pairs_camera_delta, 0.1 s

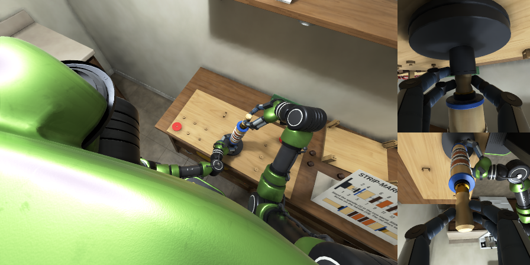R 219 -58 642, -51 19 84, -33 86 -39, 21, tips 0 -21 145, 12 17 146, -12 19 146. L 210 56 903, 72 -28 63, -49 -85 19, 25, tips 0 19 145, 12 -28 146, -12 -17 145. Base. Camera 931, 0 -40 -91

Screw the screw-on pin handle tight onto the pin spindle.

R: position x=+0 y=+2 z=-2 rotation rx=+0.5 ry=+15.3 rz=+33.5 grip=-15 thumb thumb_x=+0 thumb_y=+8 thumb_z=-3 index index_x=+0 index_y=-5 index_z=-1 middle middle_x=+0 middle_y=-5 middle_z=-2 | L: position x=+0 y=+0 z=+0 rotation rx=+0.2 ry=+0.0 rz=+0.0 grip=-15 thumb thumb_x=+0 thumb_y=-25 thumb_z=-10 index index_x=+0 index_y=+22 index_z=-7 middle middle_x=+0 middle_y=+27 middle_z=-14 | base forward=+0 left=+0 turn_left=+0.0
